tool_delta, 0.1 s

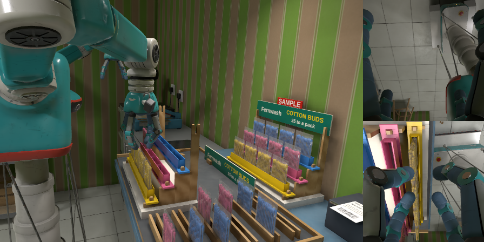R -94 183 589, 0 100 1, -91 -1 42, 34, tips 0 -23 123, 23 0 123, 0 24 123, -24 0 123. L -318 51 1184, 0 100 -1, 90 0 -44, 126, tips 0 73 123, 73 0 123, 0 -73 123, -73 0 123. Base. Camera 372, 1 21 98, 100 -3 0

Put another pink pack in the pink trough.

R534467510500500500500t500501500m500500500 L500500500 B500500500
